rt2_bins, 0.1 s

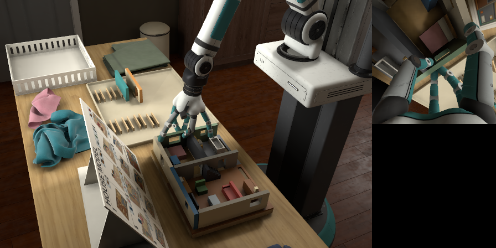R 506 41 87, 18 1 -98, -1 -100 -1, 15, tips 0 -16 146, 90 -29 145, 9 13 146, -9 13 146, -89 -29 145. Base. Camera 920 954 867, -34 -73 -60, -92 40 3

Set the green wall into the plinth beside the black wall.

0 128 128 132 128 128 128 213 128 128 128 131 127 126 128 128 128 128 128 128 125 127 126 128 128 128
